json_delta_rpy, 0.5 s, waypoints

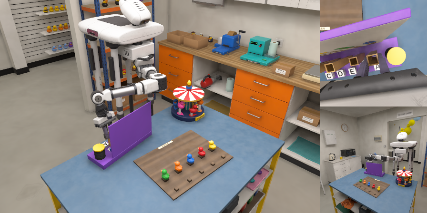R 518 -502 1000, 29 3 -96, 11 -99 0, 26. Base. Camera 1500 -1070 1846, -61 60 -52, 70 72 0

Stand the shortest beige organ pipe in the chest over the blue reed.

{"arm": {"position": {"x": 0.1, "y": 0.1, "z": -38.6}, "grip": 0.17}, "base": {"forward": 0.0, "left": -0.1, "turn_left": 0.0}}
